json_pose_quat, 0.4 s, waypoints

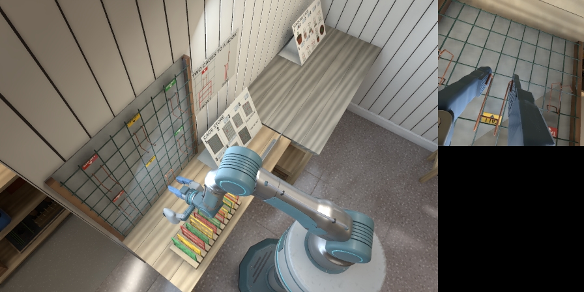R 676 112 285, 85 0 -53, 0 100 0, 38. Base. Camera 263 392 1467, 27 -42 -87, -82 -57 2
{"arm": {"position": [0.676, 0.112, 0.285], "rotation": [0.486, 0.002, 0.874, -0.001], "gripper": 0.038}, "base": [0.000, 0.000, 0.000]}

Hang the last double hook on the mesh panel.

{"arm": {"position": [0.713, 0.117, 0.269], "rotation": [0.486, 0.000, 0.874, 0.000], "gripper": 0.000}}
